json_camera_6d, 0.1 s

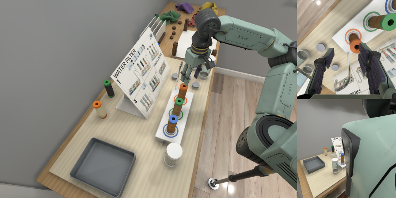R 195 -100 659, 3 58 81, -88 40 -26, 56. Base. Camera 685, -2 -59 -81
{"arm": {"position": [0.195, -0.100, 0.659], "rotation": [0.474, 0.707, -0.526, -0.880, 0.398, -0.258], "gripper": 0.056}, "base": [0.000, 0.000, 0.000]}

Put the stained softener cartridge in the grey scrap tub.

{"arm": {"position": [0.173, -0.085, 0.657], "rotation": [0.577, 0.651, -0.492, -0.816, 0.477, -0.327], "gripper": 0.056}, "base": [0.000, 0.000, 0.000]}
